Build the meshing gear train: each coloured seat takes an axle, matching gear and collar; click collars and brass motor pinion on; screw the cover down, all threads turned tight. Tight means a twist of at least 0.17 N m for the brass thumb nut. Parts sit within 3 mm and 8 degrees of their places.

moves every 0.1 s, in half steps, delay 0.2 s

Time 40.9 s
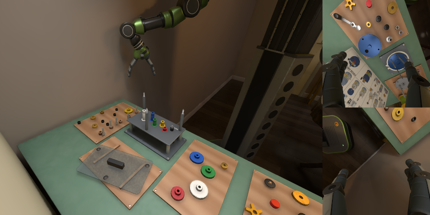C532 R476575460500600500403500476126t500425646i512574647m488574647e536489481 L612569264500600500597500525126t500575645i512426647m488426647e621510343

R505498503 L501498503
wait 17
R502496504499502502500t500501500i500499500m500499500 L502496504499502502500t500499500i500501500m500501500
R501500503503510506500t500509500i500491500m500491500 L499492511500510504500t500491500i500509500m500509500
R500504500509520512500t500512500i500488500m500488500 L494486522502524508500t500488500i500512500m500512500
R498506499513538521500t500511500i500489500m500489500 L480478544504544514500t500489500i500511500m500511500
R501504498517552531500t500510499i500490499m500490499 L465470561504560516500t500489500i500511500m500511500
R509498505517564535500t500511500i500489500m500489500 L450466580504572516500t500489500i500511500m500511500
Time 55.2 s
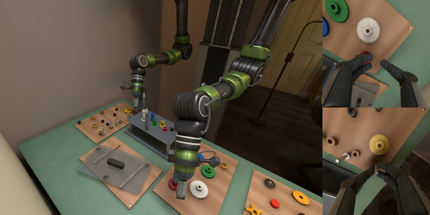C532 R475608414500600500504500600000t500491645i512510647m488506646e536546493 L519603308500600500485500401018t500518645i512483646m488483646e583542386

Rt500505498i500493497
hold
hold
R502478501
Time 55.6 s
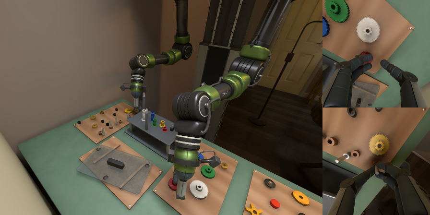C532 R475608414500600500504500600000t500492645i512509647m488504645e536546493 L519603308500600500485500401018t500518645i512483646m488483646e583542386

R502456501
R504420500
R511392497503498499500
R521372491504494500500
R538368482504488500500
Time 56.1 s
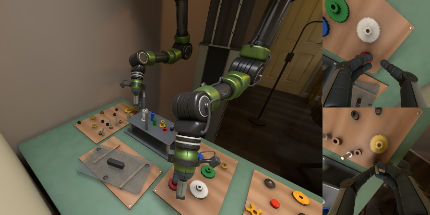C532 R475600414500600500504500600000t500492645i512509647m488504645e537546494 L519603308500600500485500401018t500518645i512483646m488483646e583542386

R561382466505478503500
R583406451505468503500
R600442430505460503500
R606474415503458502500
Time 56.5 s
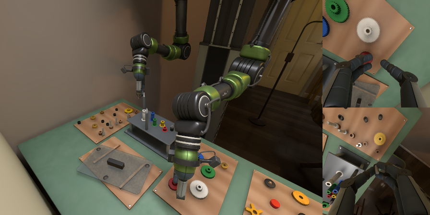C532 R482580411499600502496497600000t500492645i512509647m488504645e532546493 L519603308500600500485500401018t500518645i512483646m488483646e583542386

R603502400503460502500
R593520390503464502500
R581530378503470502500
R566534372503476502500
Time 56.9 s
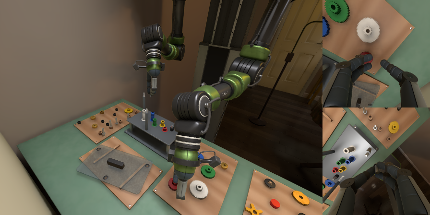C532 R496575399496600504476495597000t500492645i512509647m488504645e525548489 L519603308500600500485500401018t500518645i512483646m488483646e583542386

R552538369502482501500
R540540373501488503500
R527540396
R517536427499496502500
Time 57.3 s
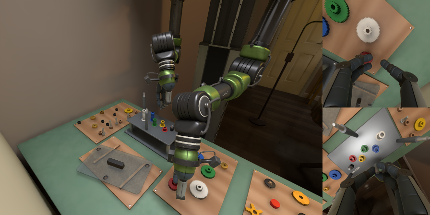C532 R507581379494600506462492592000t500492645i512509647m488504645e519549473 L519603308500600500485500401018t500518645i512483646m488483646e584542386

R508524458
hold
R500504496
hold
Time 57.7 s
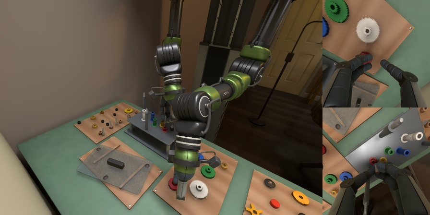C532 R511587364492599507459491591000t500492645i512509647m488504645e518547461 L519603308500600500485500401018t500518645i512483646m488483646e584543386

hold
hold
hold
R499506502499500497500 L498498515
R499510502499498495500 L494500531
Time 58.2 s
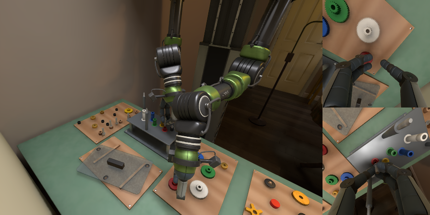C532 R511587364492600506459491591000t500492645i512509647m488504645e518547461 L519603308500600500485500401018t500518645i512483646m488483646e584543386

R499514502t500504499i500492497 L491500543
R501514503 L492500546
R501516503 L495498534
R501516503
